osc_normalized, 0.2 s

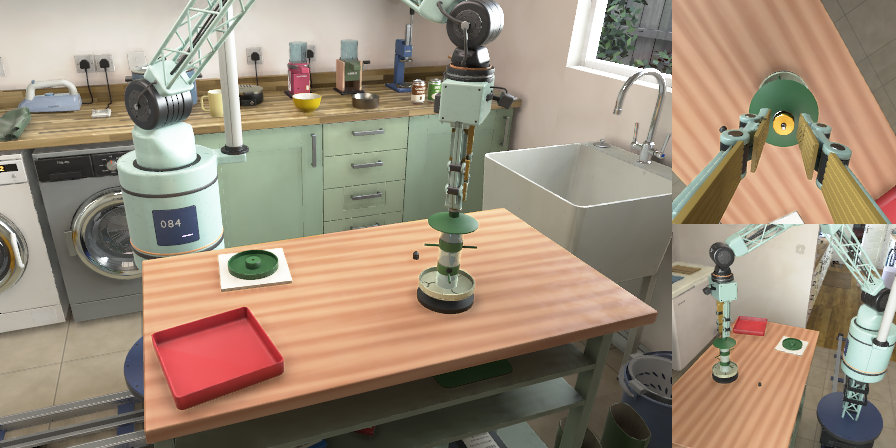R 731 573 264, 0 0 -100, 74 -67 0, 37. Camera 1646 1 703, -85 28 -44, 31 95 0

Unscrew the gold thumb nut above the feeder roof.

[-0.002, 0.000, 0.000, 0.000, -0.001, -0.502, 0.58]
